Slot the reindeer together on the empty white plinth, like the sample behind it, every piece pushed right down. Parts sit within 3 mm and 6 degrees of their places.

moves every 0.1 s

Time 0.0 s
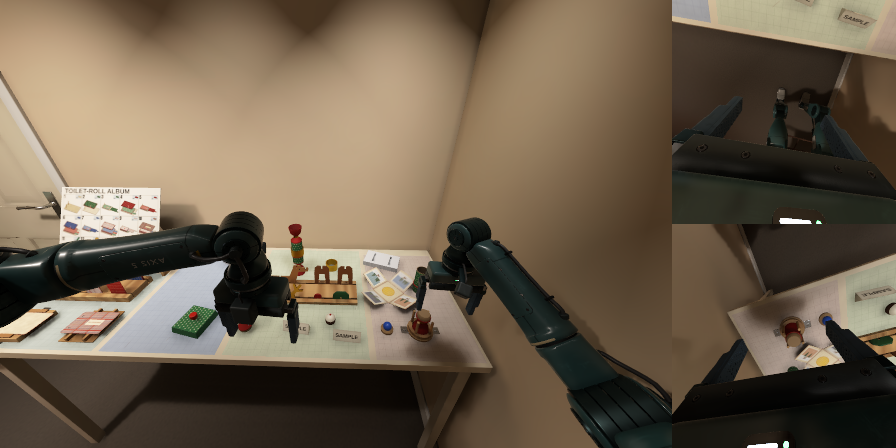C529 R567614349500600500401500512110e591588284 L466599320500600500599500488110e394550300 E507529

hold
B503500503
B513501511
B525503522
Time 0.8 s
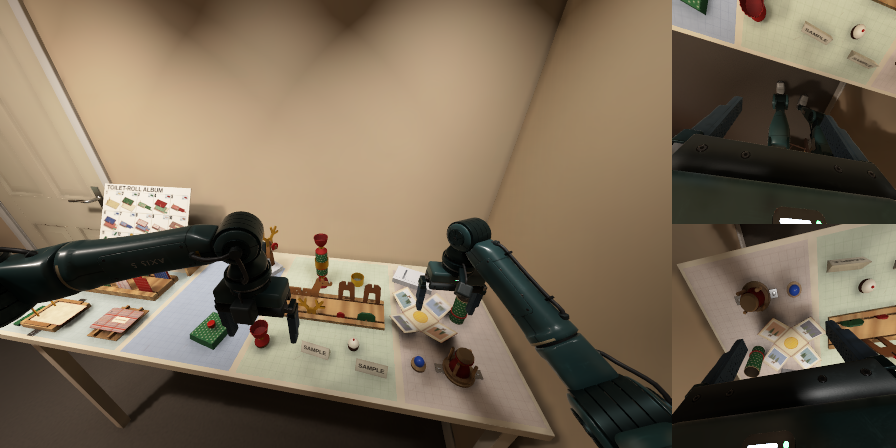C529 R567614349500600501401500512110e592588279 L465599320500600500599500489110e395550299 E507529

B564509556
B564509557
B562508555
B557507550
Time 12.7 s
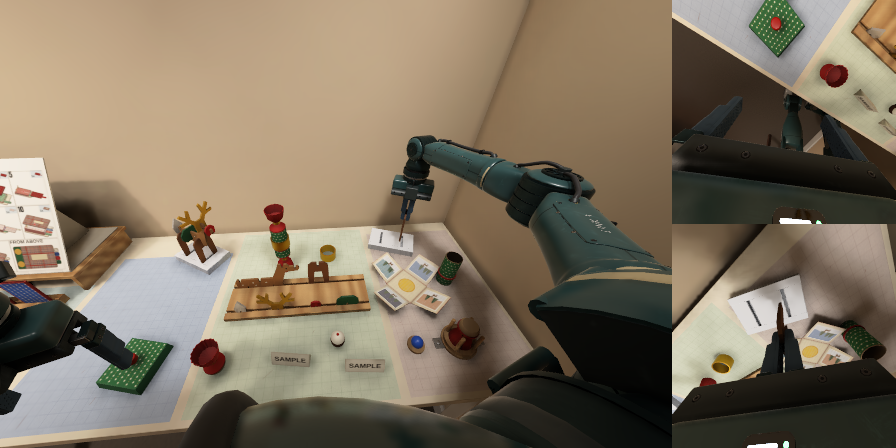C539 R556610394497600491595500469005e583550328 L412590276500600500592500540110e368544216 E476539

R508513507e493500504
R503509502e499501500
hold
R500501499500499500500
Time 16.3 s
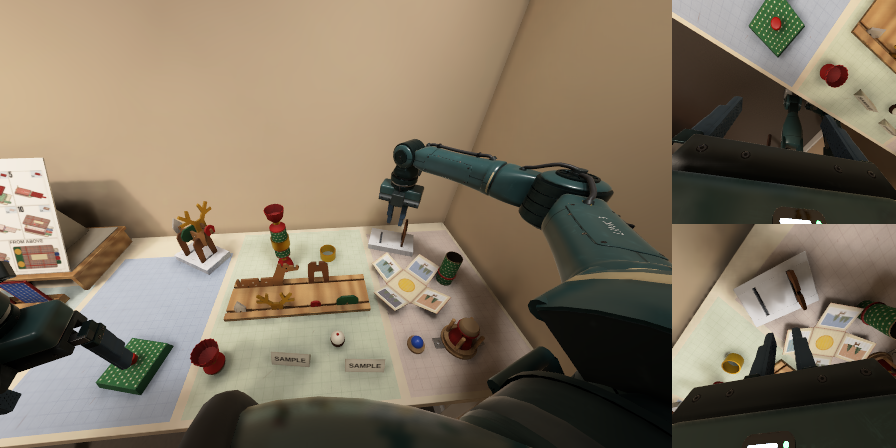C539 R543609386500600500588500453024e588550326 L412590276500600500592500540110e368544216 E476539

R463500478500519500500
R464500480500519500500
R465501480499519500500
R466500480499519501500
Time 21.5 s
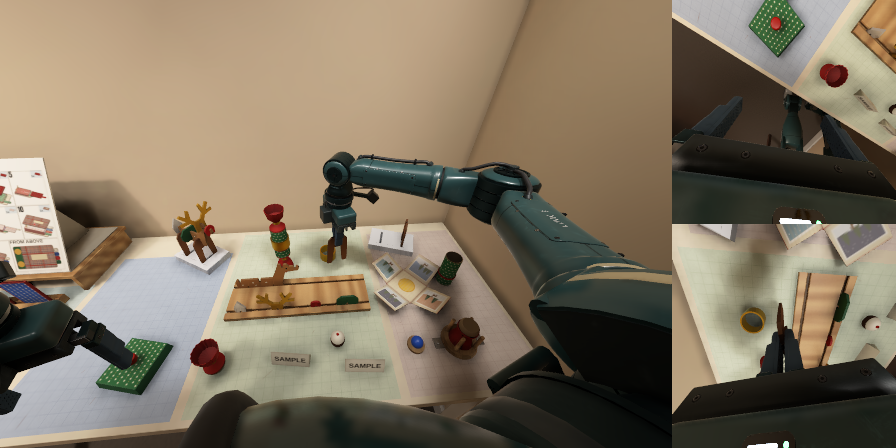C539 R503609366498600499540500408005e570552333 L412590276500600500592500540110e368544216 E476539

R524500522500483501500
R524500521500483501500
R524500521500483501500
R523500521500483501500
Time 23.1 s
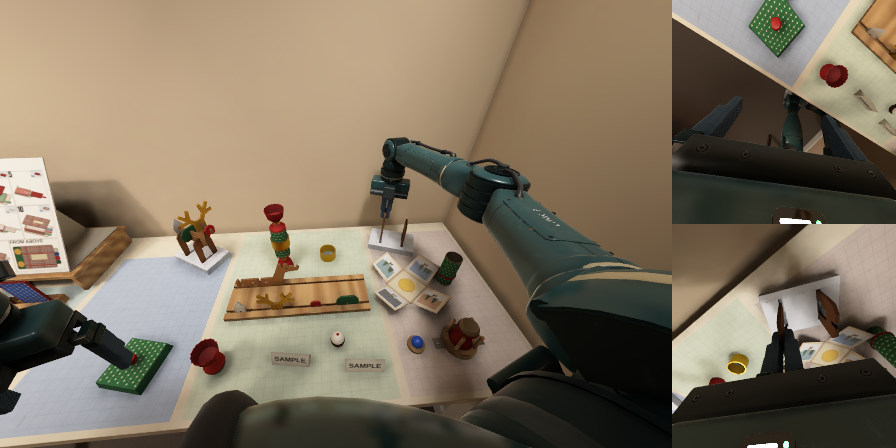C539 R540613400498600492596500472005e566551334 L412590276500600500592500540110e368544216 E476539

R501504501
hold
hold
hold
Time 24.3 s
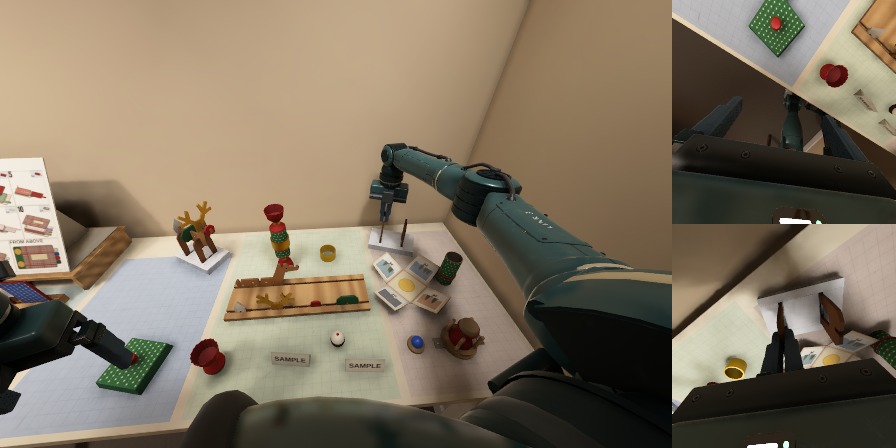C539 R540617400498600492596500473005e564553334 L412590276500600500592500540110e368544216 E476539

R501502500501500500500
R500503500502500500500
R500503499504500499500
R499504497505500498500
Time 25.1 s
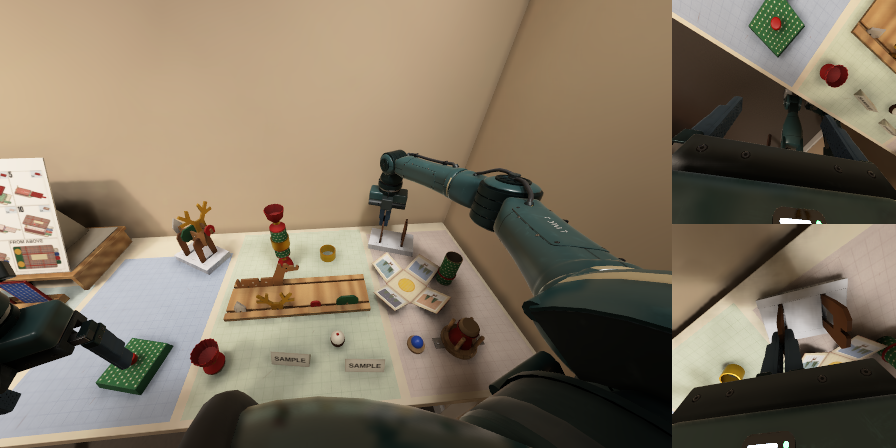C539 R540620399500600500596500473005e572555332 L412590276500600500592500540110e368544217 E476539

hold
hold
hold
hold
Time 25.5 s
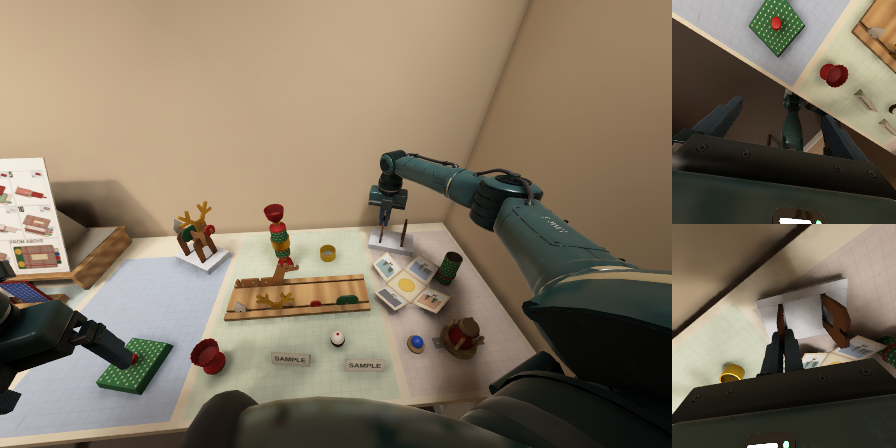C539 R540620399500600500596500473005e572555332 L412590276500600500592500540110e368544217 E476539

hold
R500503500500500500519
hold
hold
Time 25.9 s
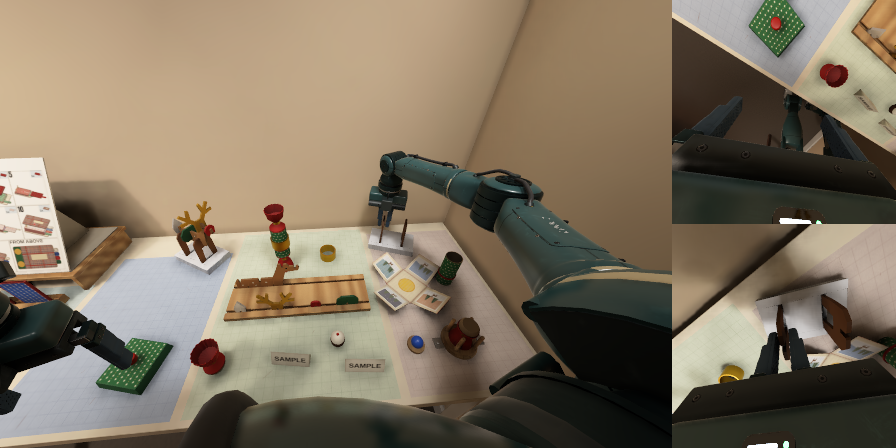C539 R540621399500600500596500473020e572555332 L412590276500600500592500540110e368544216 E476539

hold
hold
R500494500
R500486500e502490502
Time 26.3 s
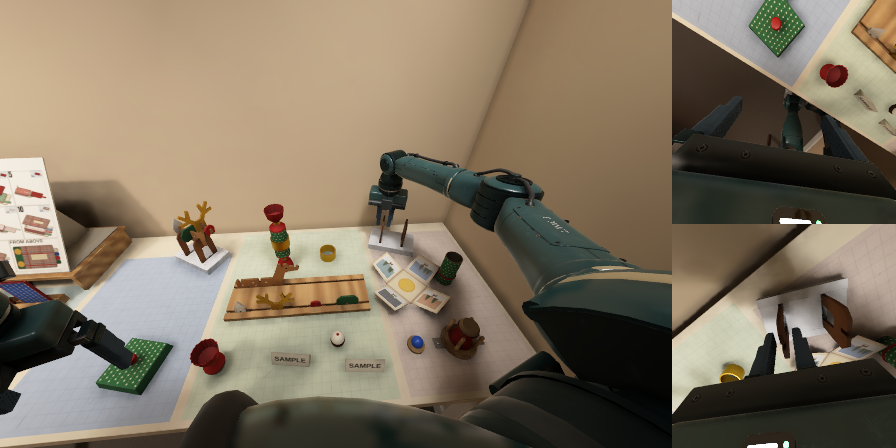C539 R540619399500600500596500473024e572555332 L412590276500600500592500540110e368544216 E476539

R496477496500502500500
R489471490500504500500
R479473480500506500500
R470478471499509500500
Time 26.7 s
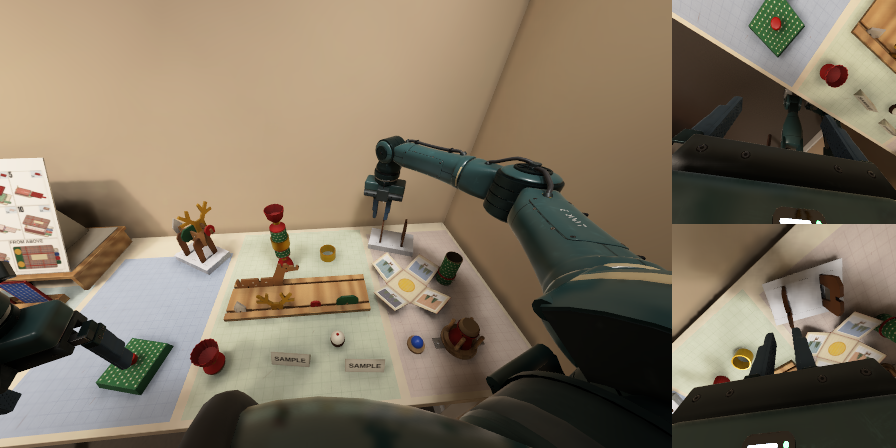C539 R533608393500600500594500467024e576550331 L412590276500600500592500540110e368544216 E476539

R464484466499511500500
R462487465500512500500
R462489464500513500500e497494502
R462489464499513500500
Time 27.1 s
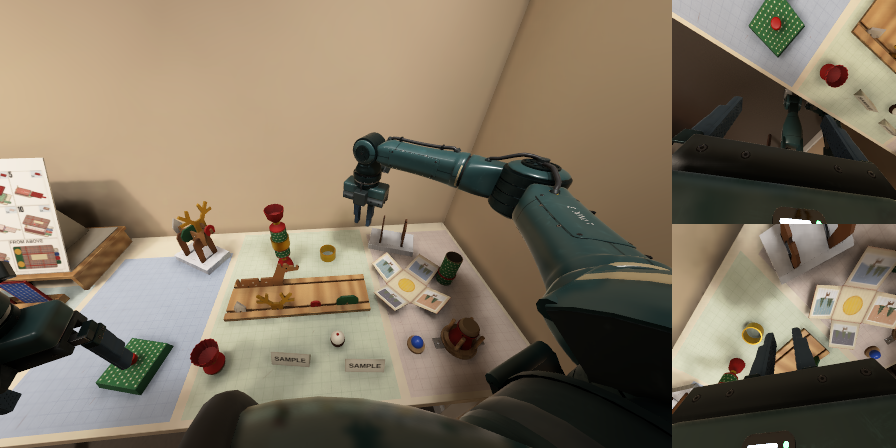C539 R518603378500600501587500450024e577548331 L412590276500600500592500540110e368544216 E476539

R461490464499513500500
R461490464499514500500
R461489466499515500500
R460489467499515500500
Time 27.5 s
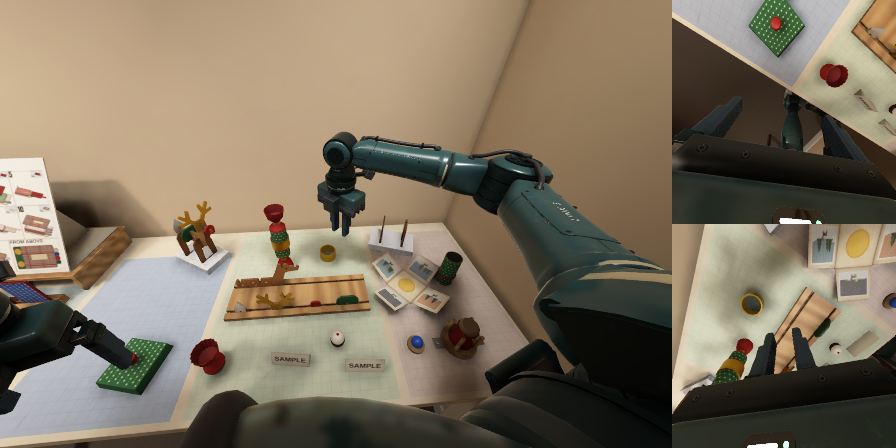C539 R501598363501600500574500433024e571547333 L412590276500600500592500540110e368544216 E476539

R458489468500515501500e475494506
R457489469500515501500
R456489473500514500500
R454490476499514500500
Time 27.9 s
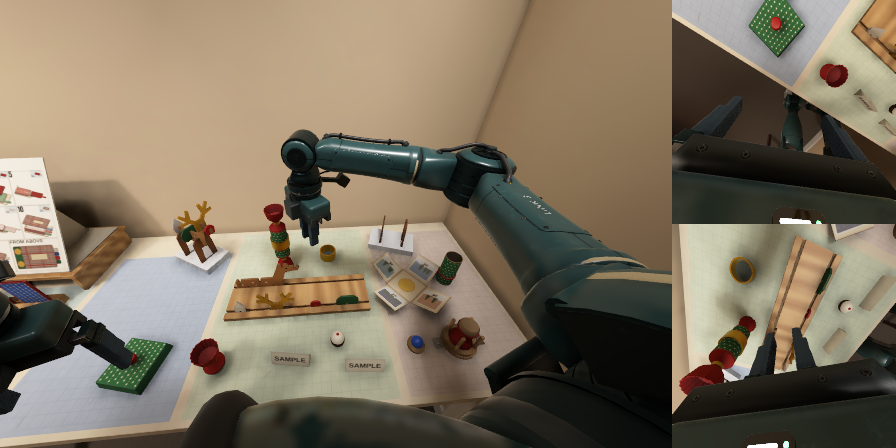C539 R482593350500600500559500419024e558545335 L412590276500600500592500540110e368544217 E476539

R451489482499515500500
R450490489500515500500
R449495498500514500500
R450503506500514500500
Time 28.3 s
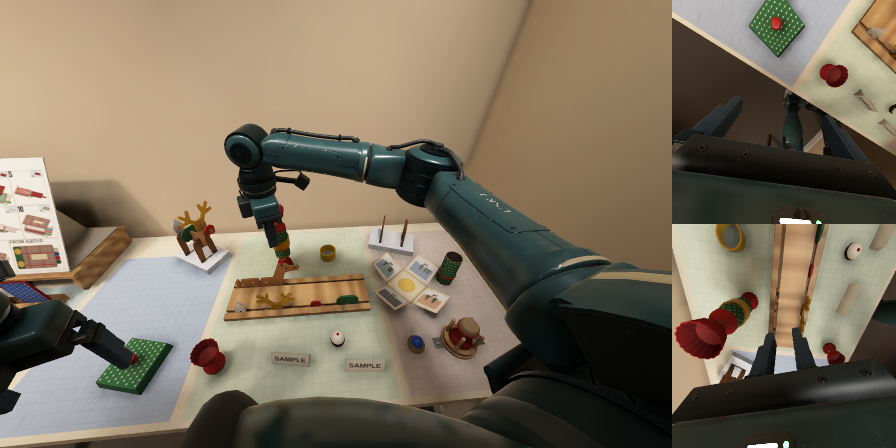C539 R461590347501600499540499408024e537543335 L412590276500600500592500540110e368544217 E476539

R458519509501514500500
R468535508501513501500e468513489
R479547506501512501500e476519491
R487551505501512500500e482522491
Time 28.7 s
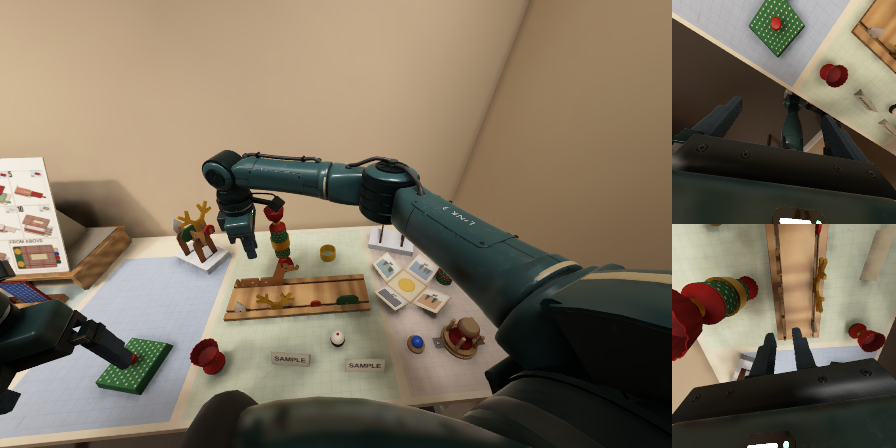C539 R448605349501600500521500402024e521548330 L412590276500600500592500540110e368544217 E476539

R492552503500511500500
R496548502500510501500
R499539501501507501500
R500526501501504501500
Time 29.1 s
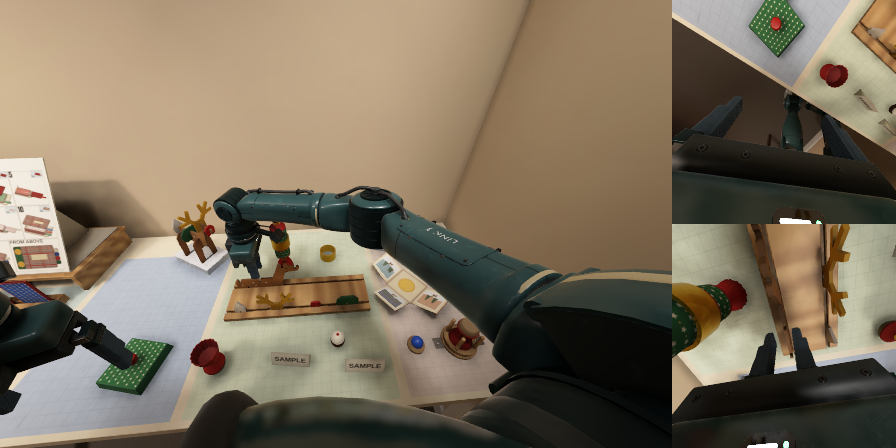C539 R446624350500600500509500400024e517558326 L412590276500600500592500540110e368544216 E476539

R500513500
hold
R500500500500500500500
hold
R500500500
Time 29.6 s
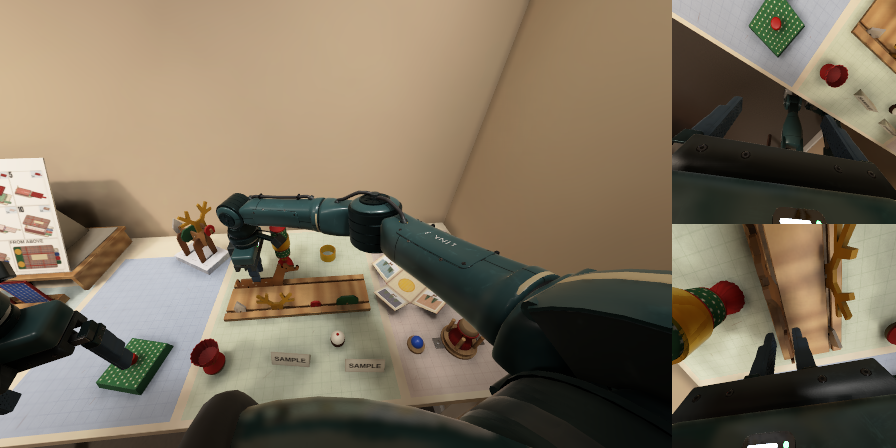C539 R446626350500600500507500400024e516560325 L412590276500600500592500540110e368544216 E476539

R500507500
R500517499
R500520499
R500516499
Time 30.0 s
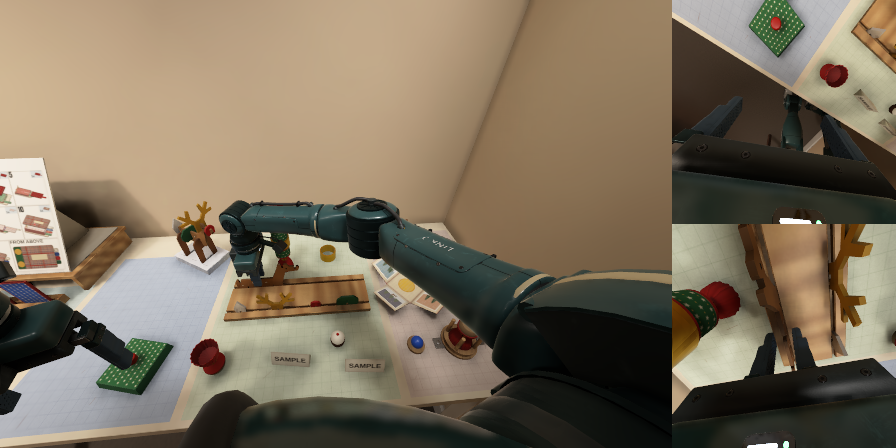C539 R446632350500600500508500400024e516563324 L412590276500600500592500540110e368544216 E476539

R500509500
hold
hold
R500500500500500500476
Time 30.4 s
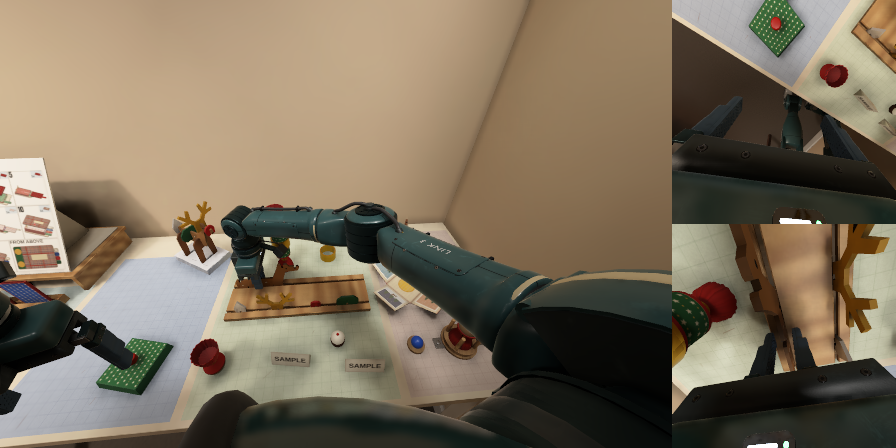C539 R446634350500600500508500400024e515564324 L412590276500600500592500540110e368544216 E476539

hold
hold
hold
hold
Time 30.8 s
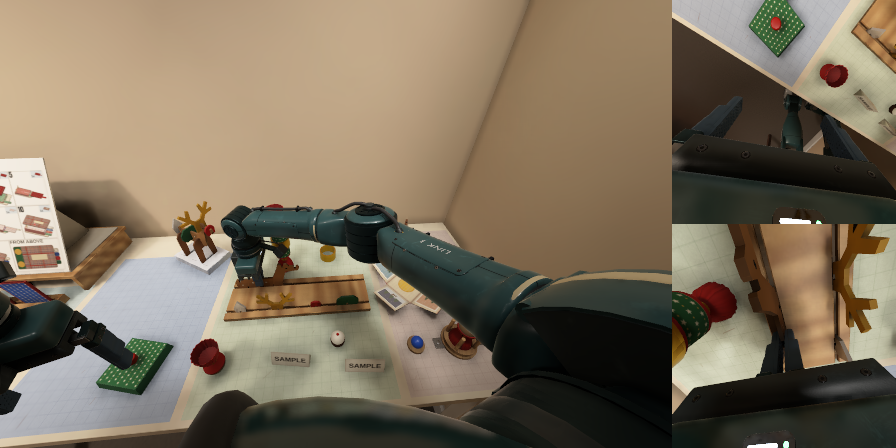C539 R446634350500600500508500400005e515564324 L412590276500600500592500540110e368544216 E476539

hold
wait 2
R500492500
R500481500
R501468498e507482509
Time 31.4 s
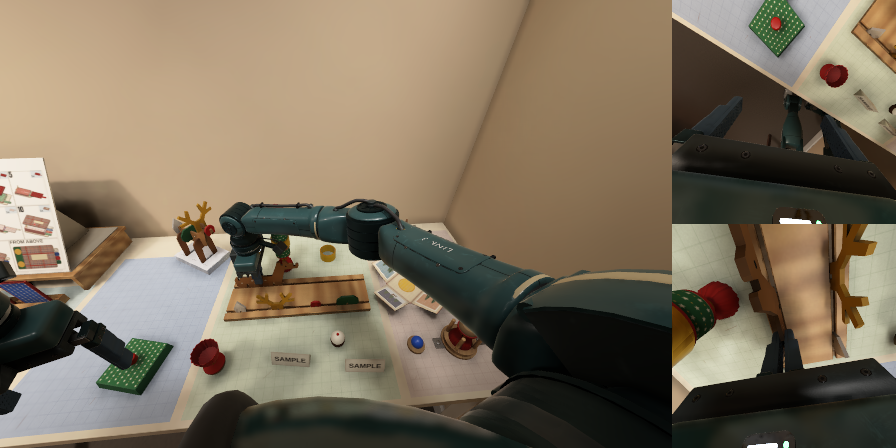C539 R446630350500600500508500400004e516562325 L412590276500600500592500540110e368544216 E476539

R503459493e512478511
R508455483e519479513
R514457475499502499500e524481513
R528464478499503499500e534485514
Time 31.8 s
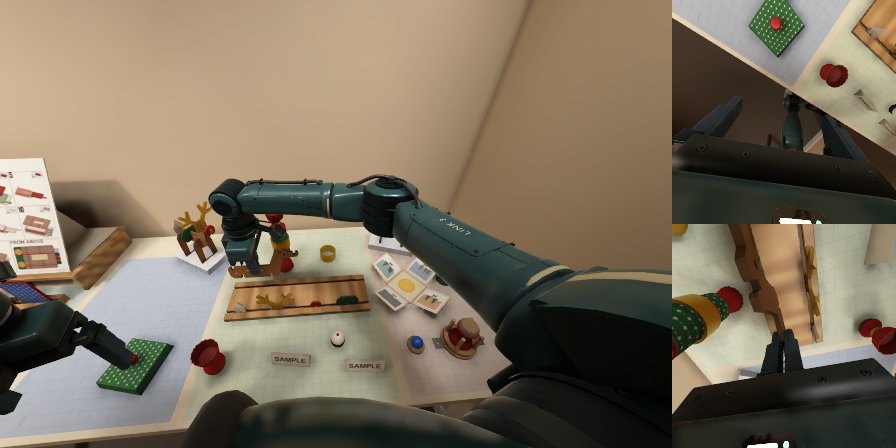C539 R449615345499600501507501400004e524554330 L412590276500600500592500540110e368544216 E476539

R541472486499503500500e544487515
R550480496499504500500e552492512 L501500500
R553486504499505499500e552494508
R552490513499505499500
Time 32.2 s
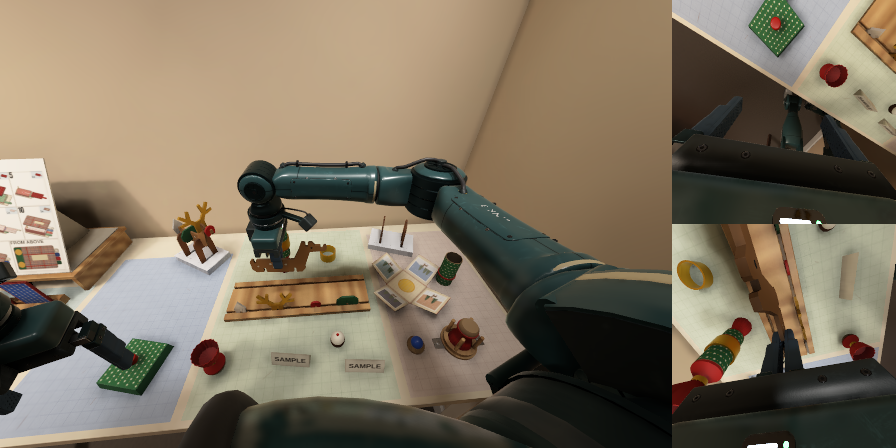C539 R469603341499600500501500400004e544549335 L413590276500600500592500540110e368544216 E476539

R552494520499505499500
R550495525500505500500
R549496528500505500500
R547497531500504500500
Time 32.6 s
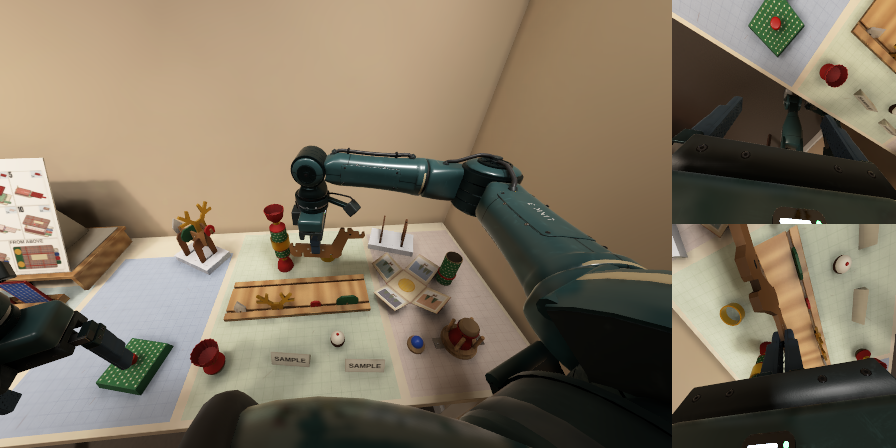C539 R491600351500600500493500400004e564548334 L413590276500600500592500540110e368544216 E476539

R545498533500505500500
R544499534500505499500e526496493
R544499535500505499500e523494493
R543499536501505500500e521494493
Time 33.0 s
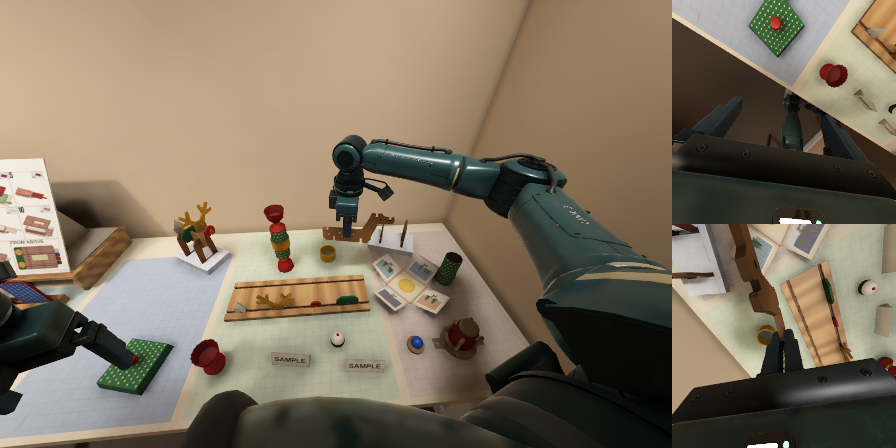C539 R508600363500600499487500401004e577547331 L413590276500600500592500540110e368544216 E476539

R543500535501505500500
R544499535500505500500
R544499535500504500500
R543500535500504499500
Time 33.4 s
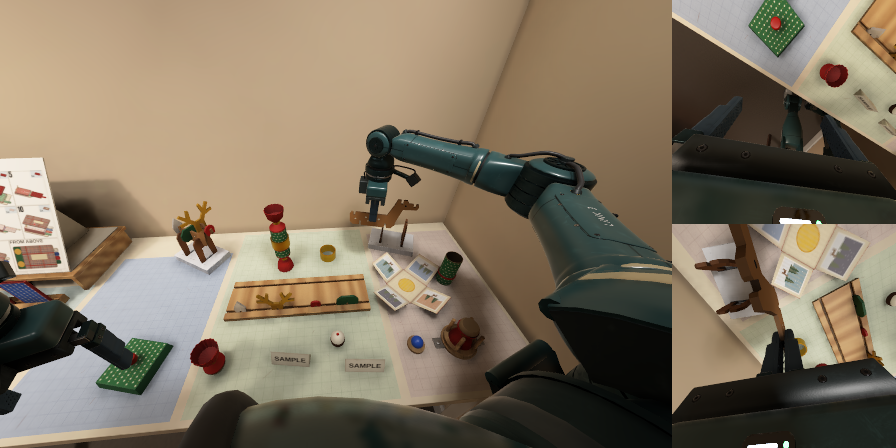C539 R529599380499600499480499402004e583546329 L413590276500600500592500540110e368544216 E476539

R543502534501504499500
R540506532501504500500
R536511529501504500500
R523514519
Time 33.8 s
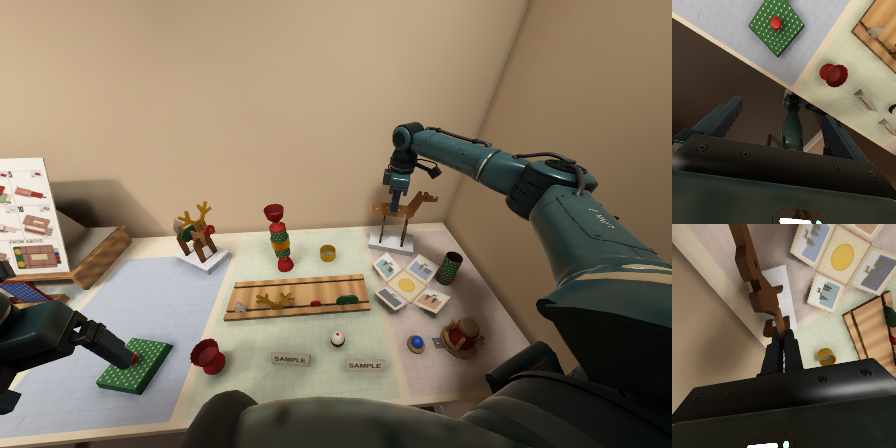C539 R546601394499600500474499404004e583547329 L413590276500600500592500540110e368544216 E476539

R510515509
R503510503
hold
hold
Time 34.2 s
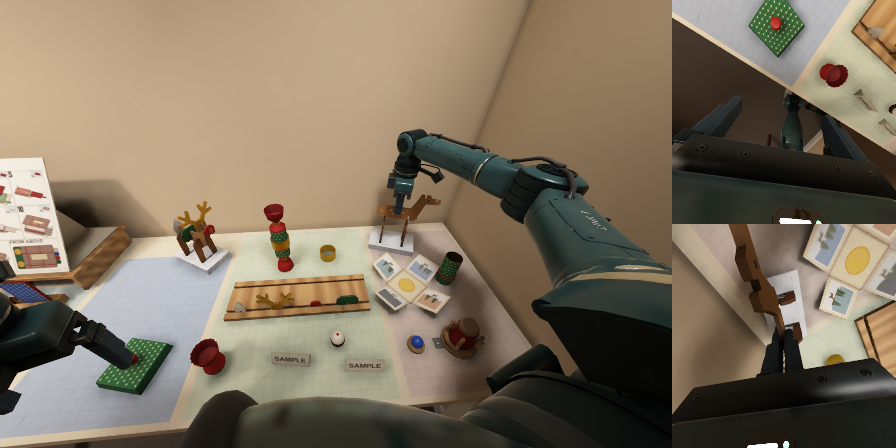C539 R549606396500600500473500404004e582549329 L413590276500600500592500540110e368544216 E476539

hold
hold
hold
R499499500
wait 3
R500503500
R500506500
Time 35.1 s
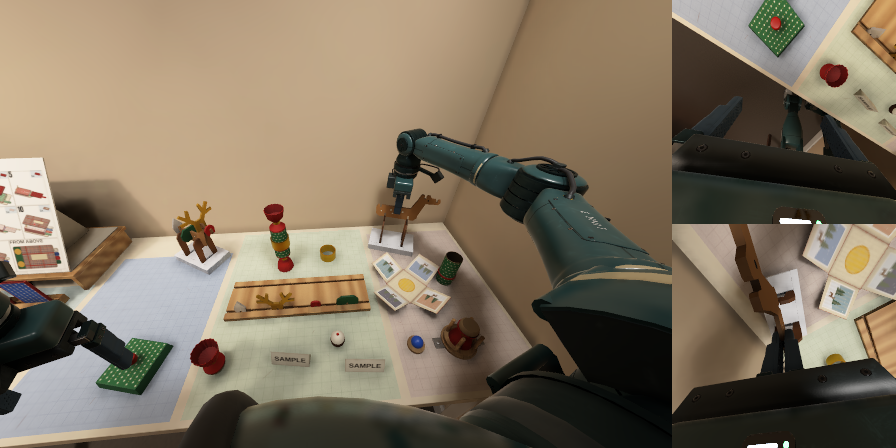C539 R549606396500600500473500404004e582549329 L413590276500600500592500540110e368544217 E476539

R500507500
R500506500e499499501
R500506500
R500506500
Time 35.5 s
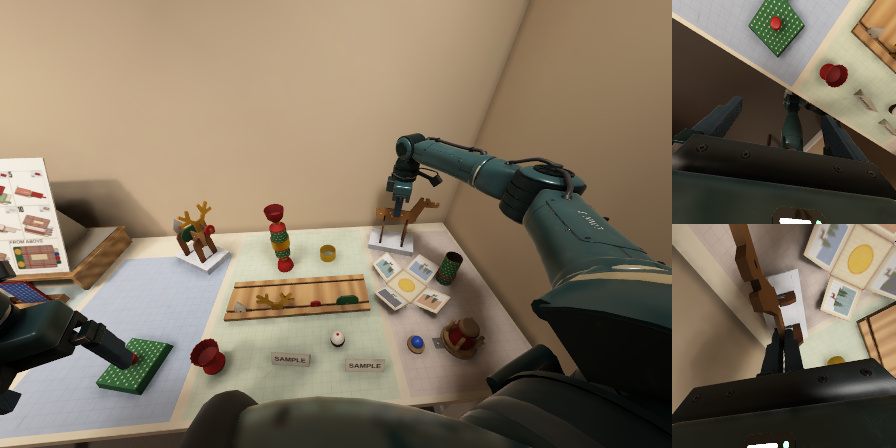C539 R549609397500600500473500404004e581549329 L413590276500600500592500540110e368544216 E476539

R500509500
R500511500
R500513500
R499512501
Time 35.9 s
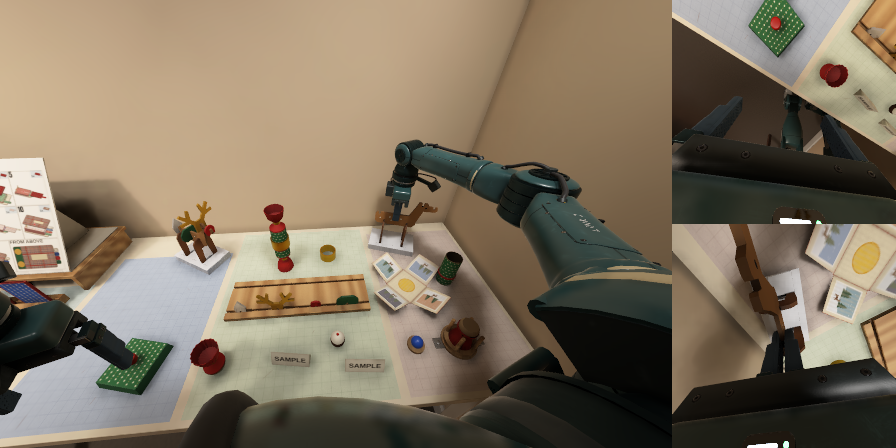C539 R549613397500600500473500404005e581551329 L413590276500600500592500540110e368544216 E476539

R500510501
R500508500
hold
hold
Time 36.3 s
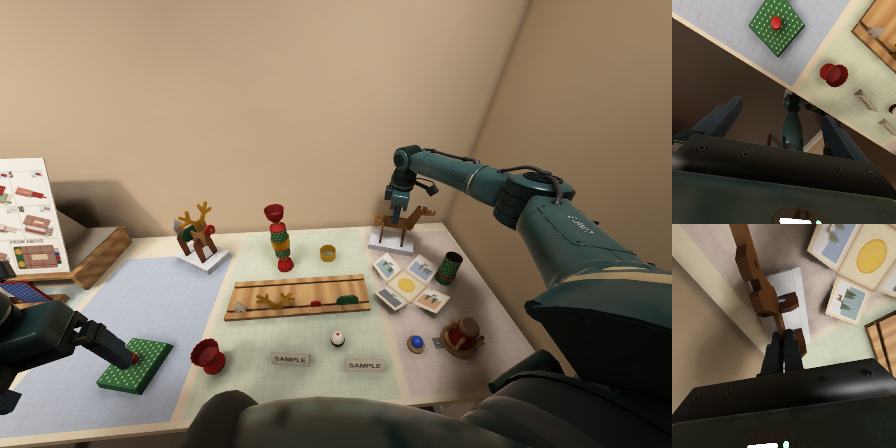C539 R548616397500600500473500404005e580552329 L413590276500600500592500540110e368544217 E476539

hold
R501503500500500500516
hold
hold
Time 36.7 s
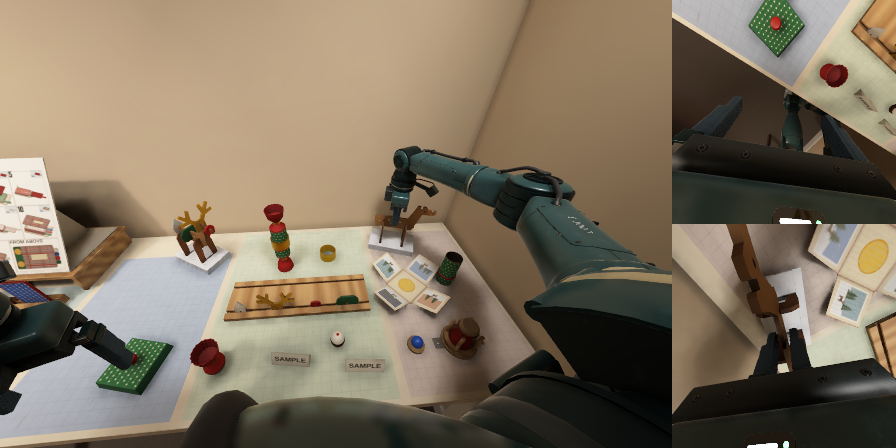C539 R548617397500600500473500404017e580553329 L413590276500600500592500540110e368544216 E476539

hold
R500495500
R499488500
R498482493
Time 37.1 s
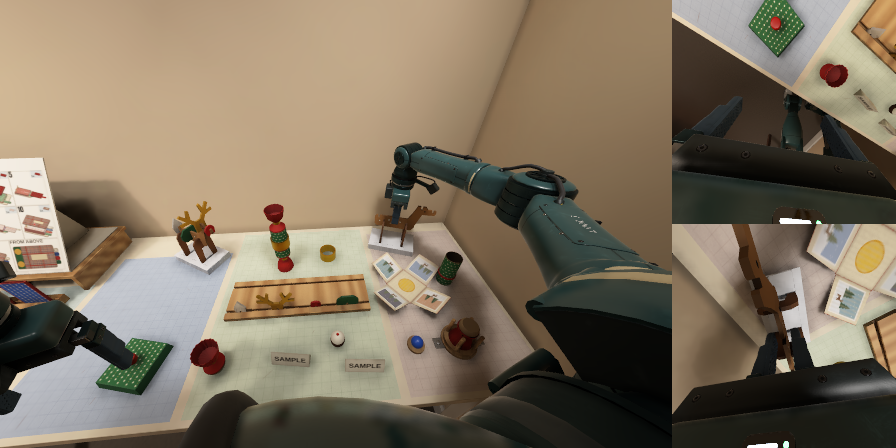C539 R548614397500600500473500404020e581552329 L413590276500600500592500540110e368544216 E476539

R495479481500498500500
R490486468499496500500
R486497457499495500500
R484507451499494500500e525499485
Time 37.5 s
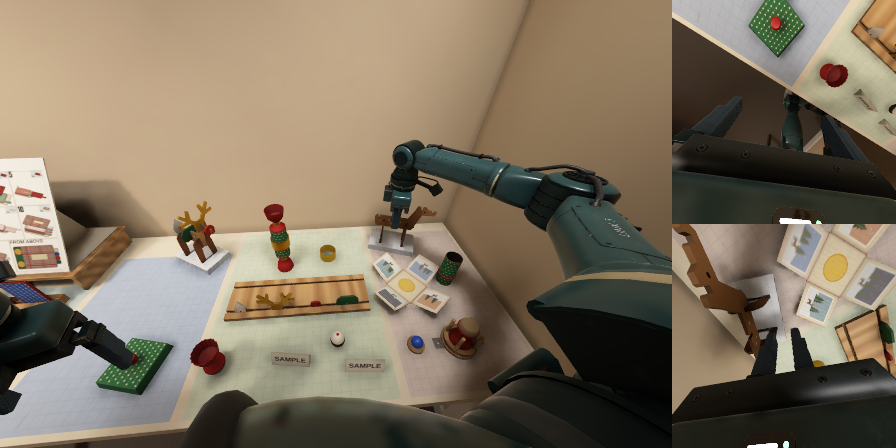C539 R545609384500600500478500402020e590550325 L413590276500600500592500540110e368544217 E476539

R482511449499493501500e522498486
R479513450499492501500
R475513452499492500500
R471513455499492500500
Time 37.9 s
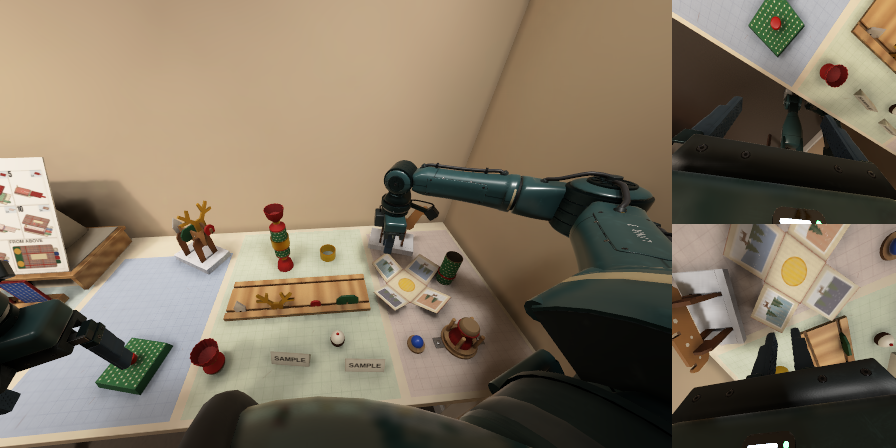C539 R536613363500600500489500401020e597550320 L413589276500600500592500540110e368544217 E476539

R467513458499492500500
R463513461499492500500
R461513464500493500500
R461513466500494500500
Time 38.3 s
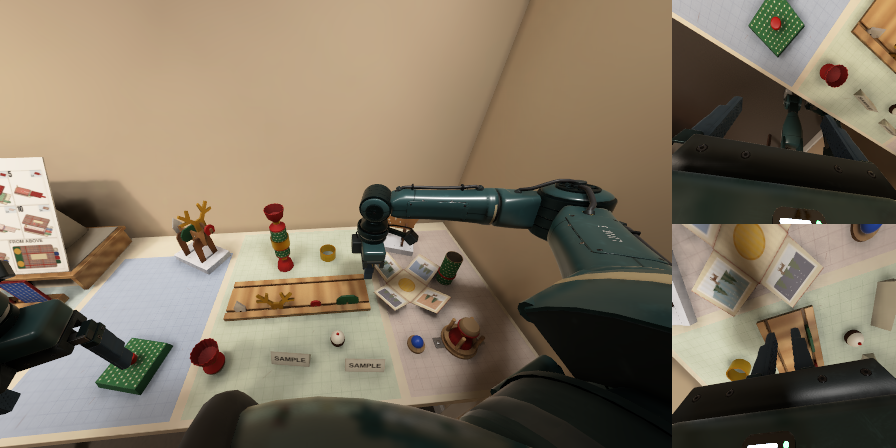C539 R519619345500600500501500400020e591554323 L413589276500600500592500540110e368544217 E476539

R463514469499494500500
R470514476499495500500e477509510
R481514485500497501500e484505506
R491510493
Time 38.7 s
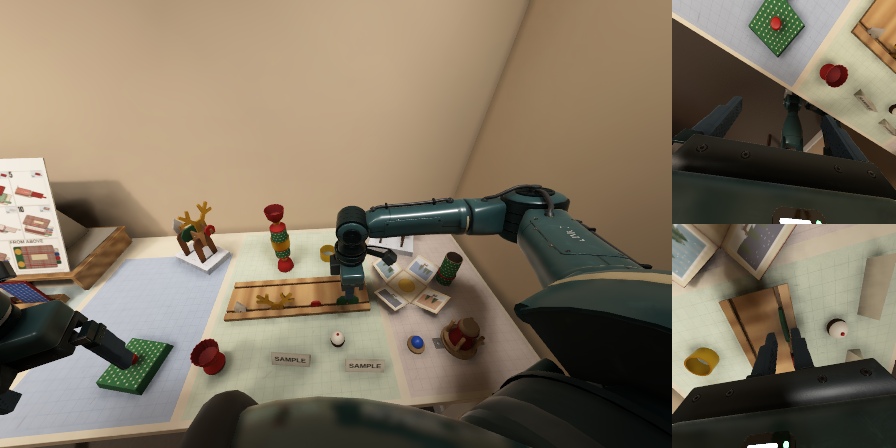C539 R508625336500600500507500400020e582558328 L413590276500600500592500540110e368544217 E476539

hold
hold
hold
hold
R500507501
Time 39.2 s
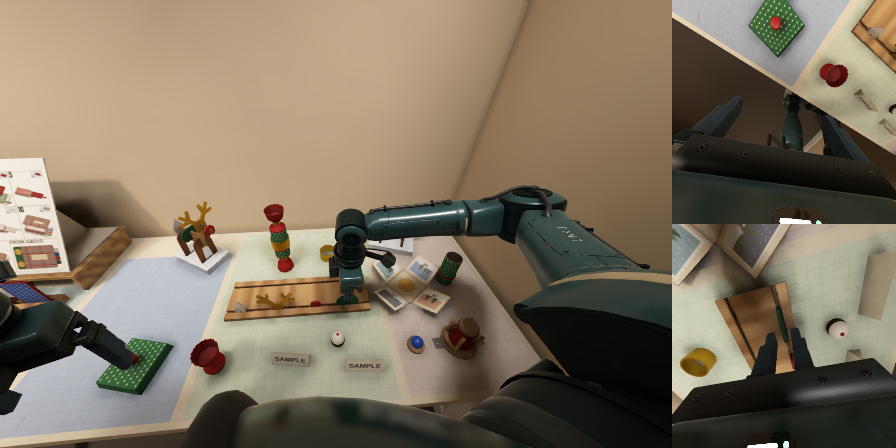C539 R507626335500600500507500400020e581558328 L413590276500600500592500540110e368544216 E476539

R500514501
R500515500
R500510501
R500505500
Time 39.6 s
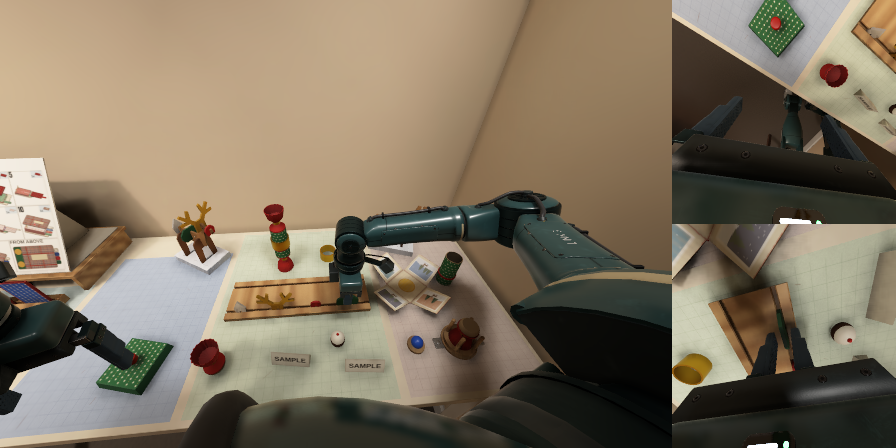C539 R507631336500600500507500400020e580561327 L413590276500600500592500540110e368544216 E476539

hold
hold
R500500500500499500480
hold
